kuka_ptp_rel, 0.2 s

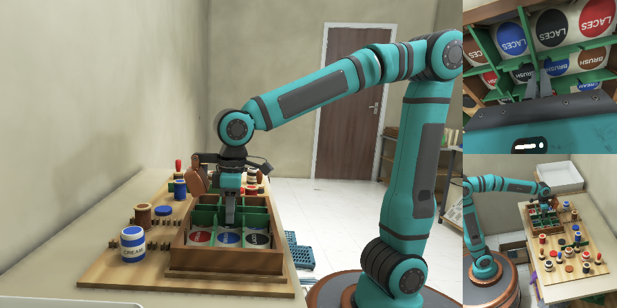R joints -7 -6 120 0 66 14, 558 61 69, 0 0 -100, 12 99 0, 4. Camera 619 707 366, -9 -97 -21, -100 9 3

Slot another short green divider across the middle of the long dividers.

PTP_REL {A1 0.00, A2 0.18, A3 0.39, A4 0.00, A5 -0.57, A6 0.00}
GRIP(0.3)
